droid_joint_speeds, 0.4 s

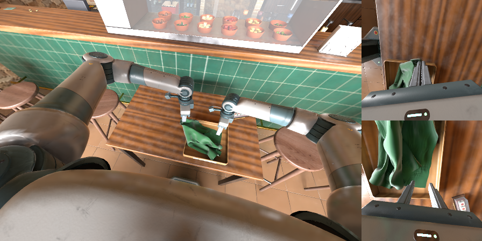R joints 64 31 -93 100 -114 82 -10, 540 -146 839, -4 -5 -100, 99 -14 -3, 47. L joints 78 28 -101 109 74 -78 10, 520 88 917, 0 1 -100, 97 26 0, 2. Torso joints 831. Base. Camera 124 15 1542, 52 12 -85, 23 -97 0

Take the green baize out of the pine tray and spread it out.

[-0.12, -0.04, -0.03, -0.17, -0.09, -0.13, -0.01, 0.63, 0.00, 0.00, 0.00, 0.00, 0.00, 0.00, 0.00, 0.96, 0.000, 0.000, 0.000, 0.000]
